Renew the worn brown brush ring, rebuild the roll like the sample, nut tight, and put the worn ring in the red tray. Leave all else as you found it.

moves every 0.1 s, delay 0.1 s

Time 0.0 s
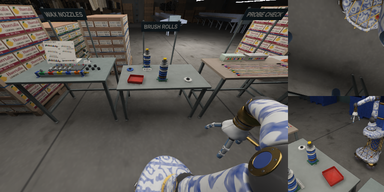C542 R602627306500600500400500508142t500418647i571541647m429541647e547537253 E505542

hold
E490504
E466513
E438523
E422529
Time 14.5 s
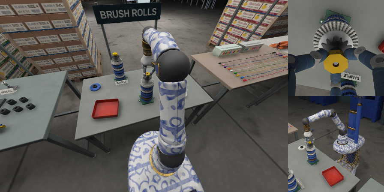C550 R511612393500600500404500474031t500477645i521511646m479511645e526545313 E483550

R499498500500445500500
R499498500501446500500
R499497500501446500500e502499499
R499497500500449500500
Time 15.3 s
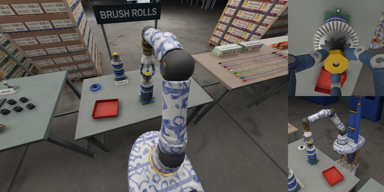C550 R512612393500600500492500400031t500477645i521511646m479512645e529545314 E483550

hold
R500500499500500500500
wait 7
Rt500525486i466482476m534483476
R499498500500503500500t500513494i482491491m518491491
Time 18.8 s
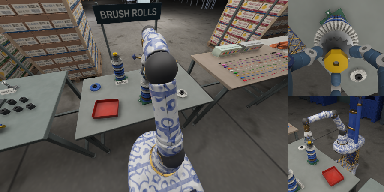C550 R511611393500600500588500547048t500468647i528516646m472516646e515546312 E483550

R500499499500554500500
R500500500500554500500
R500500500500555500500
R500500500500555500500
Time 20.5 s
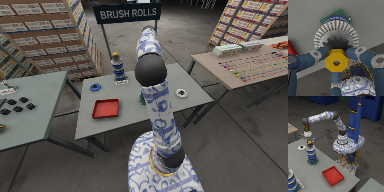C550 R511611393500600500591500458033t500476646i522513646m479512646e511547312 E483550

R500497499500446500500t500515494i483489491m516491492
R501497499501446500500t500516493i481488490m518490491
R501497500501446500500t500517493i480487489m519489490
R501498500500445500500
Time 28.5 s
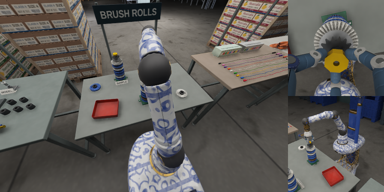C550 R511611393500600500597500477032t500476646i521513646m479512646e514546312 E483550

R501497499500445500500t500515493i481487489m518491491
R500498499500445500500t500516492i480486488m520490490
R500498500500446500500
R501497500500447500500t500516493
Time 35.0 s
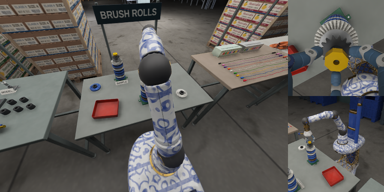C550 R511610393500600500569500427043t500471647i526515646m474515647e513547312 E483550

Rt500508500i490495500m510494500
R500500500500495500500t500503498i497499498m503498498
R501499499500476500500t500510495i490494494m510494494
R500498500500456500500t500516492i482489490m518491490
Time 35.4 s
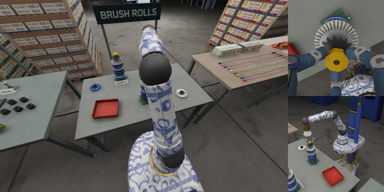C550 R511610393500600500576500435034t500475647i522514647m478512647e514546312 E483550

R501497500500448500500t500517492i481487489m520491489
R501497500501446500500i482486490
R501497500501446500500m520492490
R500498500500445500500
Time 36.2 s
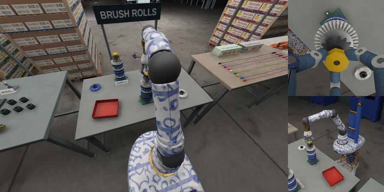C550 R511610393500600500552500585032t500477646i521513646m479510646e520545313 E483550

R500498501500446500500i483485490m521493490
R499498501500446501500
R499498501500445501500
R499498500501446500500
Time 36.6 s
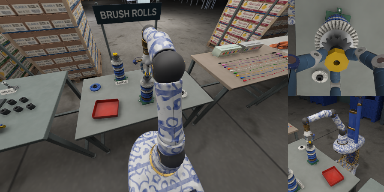C550 R512610393500600500483500599032t500476646i521513646m479511646e523545313 E483550

R499498500501445500500
R499498500500445500500
R498498500500446500500m520494490
R498498499500445500500
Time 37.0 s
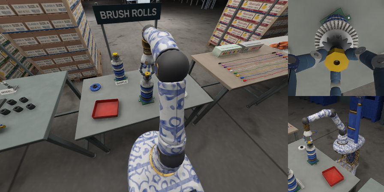C550 R512610393500600500410500544032t500476646i521512646m479511646e526545313 E483550

R499498499500446500500
R499498499500446500500
R499498499500446500500
R499498499500446500500
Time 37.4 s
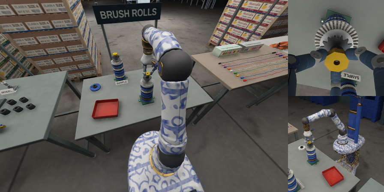C550 R512610394500600500404500473032t500476646i522512646m480511646e528545314 E483550

R499498498500445500500
R499498498500445500500i482485489
R500498498500446500500
R500498499500450500500
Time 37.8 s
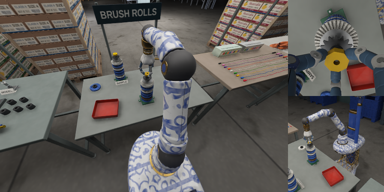C550 R511610394500600500464500407032t500476646i522512646m480511645e531545314 E483550

R500498499500469500500
R501499499500490501500
R501499499500498501500
R501498499500500500500
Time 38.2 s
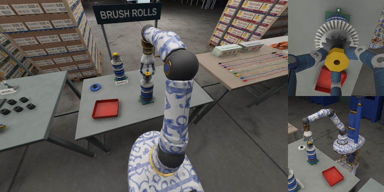C550 R511610394500600500492500400032t500476646i522512646m480512645e532545315 E483550

Rt500512495i486489492m514495493
R501499499500503500500t500504499i495496498m505498498
R501500499500506500500t500499500i501500500m499500500
Rt500499500i501501500m499501500
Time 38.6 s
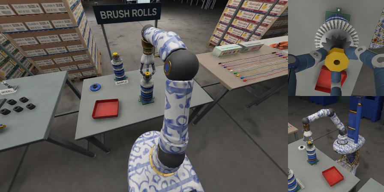C550 R511610394500600500488500401034t500475647i523512646m479512646e532545315 E483550

R501500499500506500500t500499500i501501500m499501500
R501500499500524500500t500499500i502501500m499501500
R500500500500544500500t500495499i504503500m496503500
R499500500500553501500t500494499m494503500
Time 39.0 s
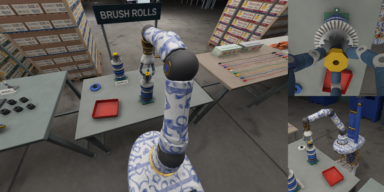C550 R511610393500600500454500411040t500472646i526514646m477513646e531545314 E483550

R500500500500554501500t500496500
R500499500499554500500m497501501
R500500500499555500500
R500500500500555500500
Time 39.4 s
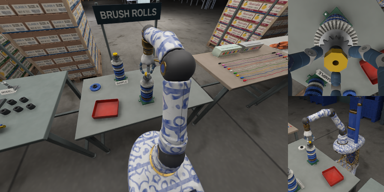C550 R511610393500600500406500465048t500468646i528515646m472516646e528545314 E483550

R500499500500554500500
R500500500500554500500
R500500500500555500500
R500499500500554500500
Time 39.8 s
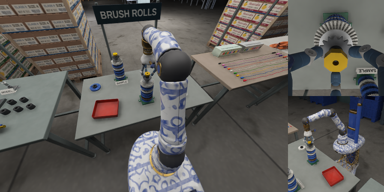C550 R511610393500600500416500554048t500468646i528515646m472516647e525545313 E483550

R500500500500554500500
R500500500500554501500
R500500500500555501500
R500500500500554500500
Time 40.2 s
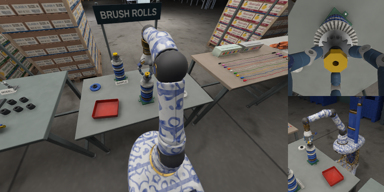C550 R511610393500600500474500596048t500468646i528515646m472516647e523545313 E483550

R500500500500554500500
R500499500500554500500
R501500500500554500500
R500500500500553500500
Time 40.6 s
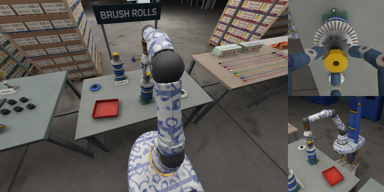C550 R511610394500600500562500579048t500468646i528515646m472516647e520545312 E483550

R500500499500555501500
R500500500500555500500
R500500500500555500500
R500500500500554500500
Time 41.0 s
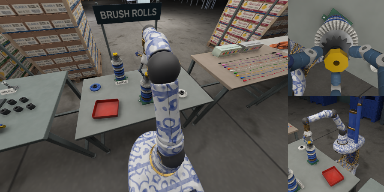C550 R511610393500600500599500517048t500468646i528515646m472516647e517545312 E483550

R500499500500554500500
R500500500500554500500
R500500500500550500500
R500499500500532500500
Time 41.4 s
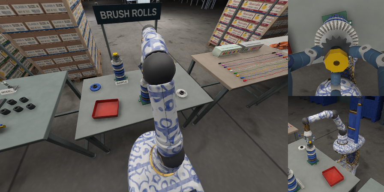C550 R511610394500600500574500432048t500468646i528515646m472516647e514546312 E483550

hold
hold
hold
R500500500500498500500t500505500i496498500m505497500
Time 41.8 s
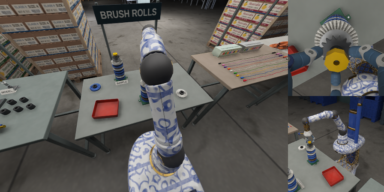C550 R511610394500600500567500426048t500468646i528515646m472516647e514546312 E483550

R500500500500496500500t500511500i491495500m510495500
R501500499500495500500t500512500i490495500m511494499
Rt500505500i491496500m505497499
R500500500500487500500t500503498i496498498m505498497
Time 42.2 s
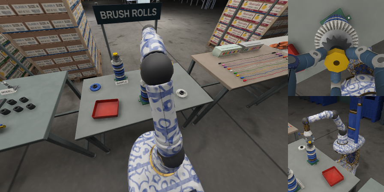C550 R511610393500600500571500430034t500475647i522512647m478512647e514546312 E483550

R500499500500466500500t500510495i488494494m514494494
R500498500500451500500t500516493i483489490m521490490
R500497500500447500500t500513495i485490492m518492492
R500496500500446500500t500514494i483489491m520491490
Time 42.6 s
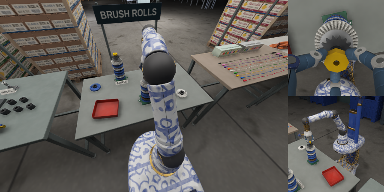C550 R511610393500600500597500477032t500477646i521513646m478511647e517546312 E483550

R500497500500445500500t500515493i481488489m522490489
R500498500500445500500t500516493i480487489m523489488
R500498500500445500500
R500498500500446501500
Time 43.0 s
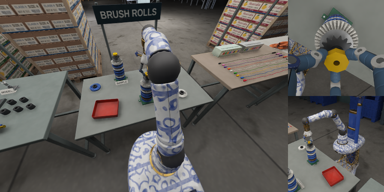C550 R511610393500600500582500557032t500477646i521513646m478511647e520545312 E483550

R500498500500446501500
R500498501501446500500
R499498501501446500500
R499498500500445500500
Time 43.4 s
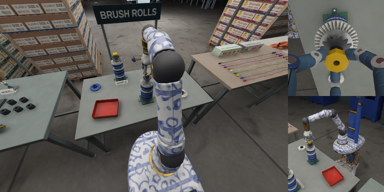C550 R512610393500600500514500599032t500477646i521512646m478511646e523545313 E483550

R499498500500446500500m523491488
R499499500500445500500i481486488
R499499500500445500500
R499498500500446500500
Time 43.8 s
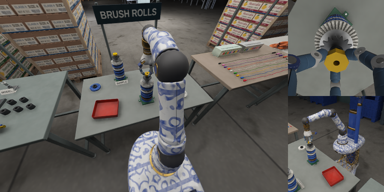C550 R512610393500600500436500577032t500477646i521512646m479511646e525545313 E483550

R499498500500446500500
R499499499500445500500
R499499499500445500500
R499498499500446500500
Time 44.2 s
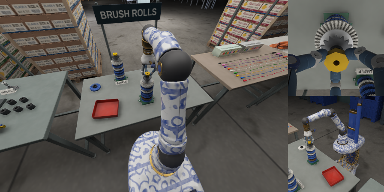C550 R512610393500600500400500504032t500477646i521512646m479511646e528545314 E483550

R499498499500446500500
R499499499500446500500
R499499499500446500500
R500498499500446500500
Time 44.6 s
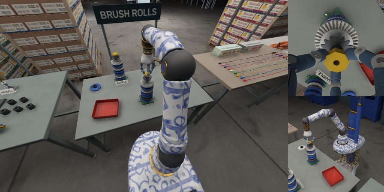C550 R511610394500600500430500429032t500477646i522512646m479511646e531545314 E483550

R500498499500445500500
R500499499500458500500
R500499499500481500500
R500499499m521491490
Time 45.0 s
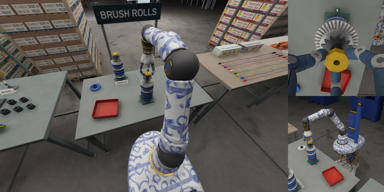C550 R511610394500600500491500400032t500477646i523511646m480512646e533545315 E483550

hold
Rt500515493i480489490m518491491
R501494499t500516492i478488488m520490490
R501484499
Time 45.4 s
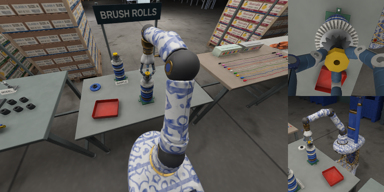C550 R511609393500600500492500400032t500477646i523511646m480512646e533545315 E483550

R511480498500503500500
R528484495500508500500t500513494i481490491m516491492
R541490493500513500500t500511496i485492493m513493495
R546496493499516500500i484492493
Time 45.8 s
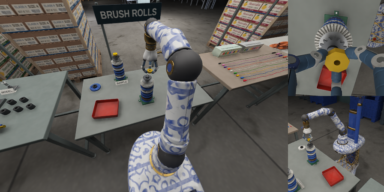C550 R519602392500600501483501401032t500477646i523511646m480512646e535543311 E483550

R547501493499518500500
R548507492500518500500m514492494
R545514492500518500500
R540523494500518500500
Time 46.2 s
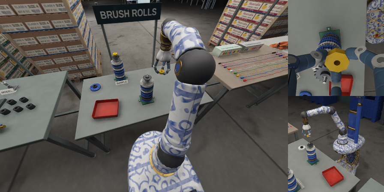C550 R543605388499600500454500411032t500477646i522512646m480512646e540542307 E483550

R532533496500518499500
R523539496500518499500t500512495i482490491m516491492
R515544497500518499500t500514494i480489490m519490491
R508547499500518500500t500516493i478488488m521489489
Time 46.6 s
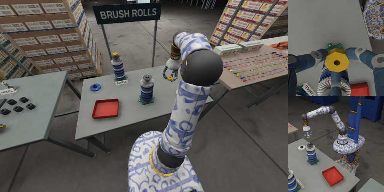C550 R553620387500600500434500425032t500477646i522512646m480512646e543542308 E483550

R502548500500518500500m520489489
R501547500500518500500
R500547500501518500500
R500548500501518499500
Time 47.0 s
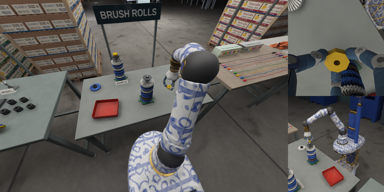C550 R555644387500600500414500449031t500477646i522512646m480512646e544546314 E483550

R500548499500518499500
R500548500500518500500
R499546500500517500500
R500544500501517500500
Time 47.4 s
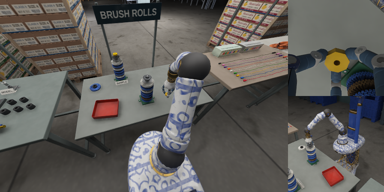C550 R555663386500600499404500471031t500477646i522512646m480512646e544552324 E483550

R500538499501514500500
R500528499500510500500
R500518500500506500500
R500512500
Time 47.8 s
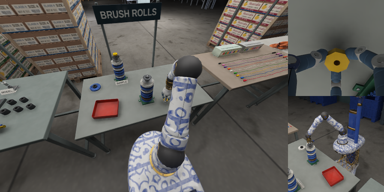C550 R555678386500600499400500490031t500477646i522512646m480512646e545558330 E483550

R500506500
hold
hold
R500500500
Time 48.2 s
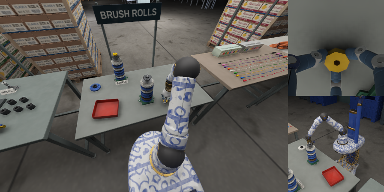C550 R555681386500600500400500491031t500477646i522512646m480512646e545559331 E483550

hold
hold
R500501500
R500502500
R500500500
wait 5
R500499500500501500500t501513494i482491491m516491492
R500499500500503500500t500505498i493496497m506497498
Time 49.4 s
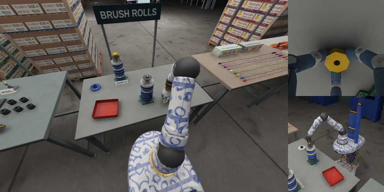C550 R555680386500600500400500492032t500477646i522512646m480512646e545559331 E483550

R500499500t500499500i501500500m500501500
Rt500499500i501500500m499500500
Rt500498500i501501500m499500500
R500498500t500498500i501501500m498501500
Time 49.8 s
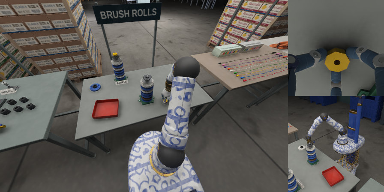C550 R555680386500600500400500494037t500474646i525513646m478513647e545559331 E483550

R500491500t500495500i504502500m495503500
R500482500500501500500t500489500i509506500m490506500
R500471500500504500500t500485500i513508500m487508500
R500462500500506500500t500483500i515510500m485509500
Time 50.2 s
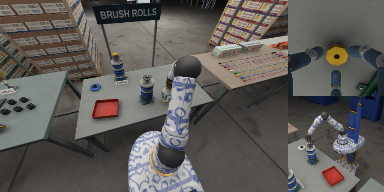C550 R555673386500600500400500497057t500464646i533518646m469518647e544555327 E483550

R500454500500508500500t500482500i516510500m484509500
R500449500500510500500t500482500i516510500m484509500
R500446500500510500500t500482500i516509500m484509500
R500446500499510500500t500486500i512507500m486508500
